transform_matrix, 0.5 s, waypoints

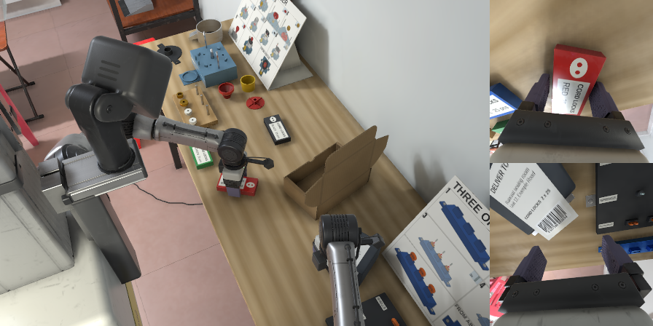R 516 -29 123, 0 0 -100, 0 -100 0, 94. L 431 389 18, 0 0 -100, -59 -81 0, 68. Base. Camera 198 -435 1116, 20 62 -76, 92 -38 -7
right matrix: 1.000 0.000 0.000 0.516 0.000 -1.000 0.000 -0.029 0.000 0.000 -1.000 0.123; gripper: 0.094
left matrix: 0.806 -0.592 0.000 0.431 -0.592 -0.806 -0.001 0.389 0.001 0.001 -1.000 0.018; gripper: 0.068
base: 0.000 0.000 0.000

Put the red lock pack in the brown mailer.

left matrix: 0.806 -0.592 0.000 0.431 -0.592 -0.806 -0.001 0.388 0.000 0.000 -1.000 0.018; gripper: 0.024
